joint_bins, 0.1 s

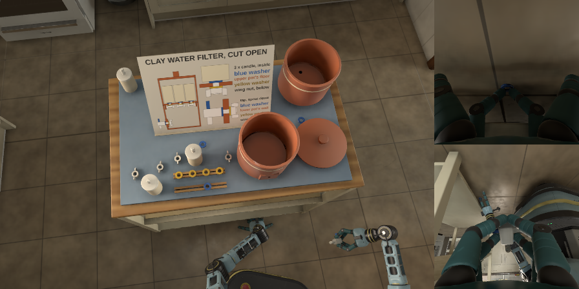R joints 46 63 -47 84 -65 95 -3, 433 -280 325, -25 65 -72, -94 -33 3, 0, tips 19 -6 130, 19 8 130, -19 18 131, -19 -18 131. L joints 20 11 -52 69 3 -63 -24, 477 104 15, 36 9 -93, -28 96 -1, 112, tips 18 92 115, 19 -93 114, -19 -9 131, -19 11 132. Torso joints 90. Base. Camera 262 277 1941, 31 6 -95, 19 -98 0

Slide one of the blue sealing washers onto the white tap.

128 128 128 128 128 128 128 0 128 128 128 128 128 128 128 128 128 128 128 128 125 131 128 139 128 121 129 255 128 128 128 128 128 128 128 128 128 128 128 128 128 128 128 128
